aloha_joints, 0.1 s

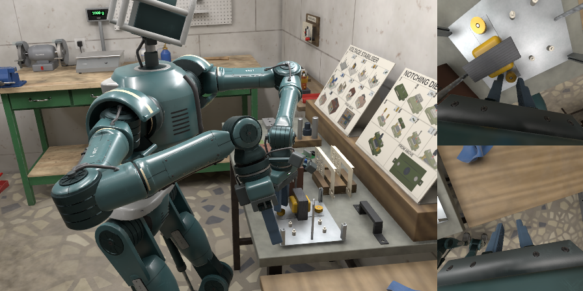R joints 80 74 -68 118 -104 93 22, 444 -354 1052, 33 -11 -94, 31 -93 21, 27. L joints 93 16 -110 103 -92 71 68, 389 15 896, 1 0 -100, -33 -94 0, 28. Torso joints 416. Base. Camera 576 -1027 1524, -31 87 -38, 95 32 -4
[1.630, 0.280, -1.915, 1.805, -1.599, 1.241, 1.182, 0.26, 1.400, 1.293, -1.185, 2.068, -1.815, 1.617, 0.377, 0.25, 0.416, 0.000, 0.000, 0.000]

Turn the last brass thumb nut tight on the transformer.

[1.616, 0.275, -1.925, 1.795, -1.612, 1.232, 1.600, 0.26, 1.403, 1.291, -1.184, 2.067, -1.812, 1.621, 0.377, 0.25, 0.415, 0.000, 0.000, 0.000]
